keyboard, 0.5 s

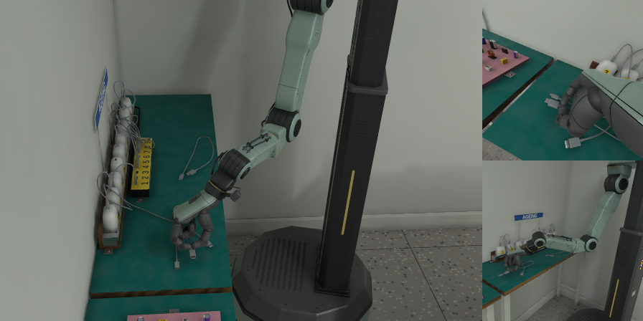R -98 1087 1168, 3 94 -34, -99 -2 -15, 0, tips 22 47 128, 25 64 131, 8 53 77, -13 51 69. Base. Camera 1114, 2 56 83, 100 -4 0

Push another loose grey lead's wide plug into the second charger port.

> a38 r39 w63 i13 q13 j19 thumb 1 1 0 index 1 -2 -1 middle 0 2 -2 ring 0 1 -1
